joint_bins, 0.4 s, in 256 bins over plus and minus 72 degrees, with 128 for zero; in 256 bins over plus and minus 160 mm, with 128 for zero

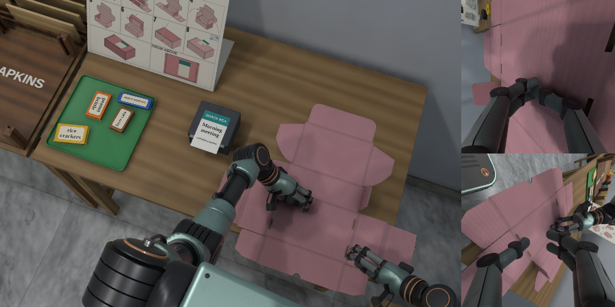R joints -20 9 102 57 -70 -82, 348 -119 98, 23 71 -67, 20 64 74, 25, tips 0 -22 145, 12 21 147, -12 21 147. L joints 15 -3 51 43 -74 -97, 448 51 10, -3 -69 -72, -14 72 -68, 0, tips 0 -4 141, 12 -6 146, -12 -9 145. Torso joints 865. Base. Camera 59 91 1279, 33 15 -93, 41 -91 0

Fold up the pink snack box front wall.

107 111 126 134 144 103 64 128 128 128 128 128 128 128 128 128 128 128 128 128 128 128 0 128 128 128 128 128 128 128 128 128 128 128 128 128
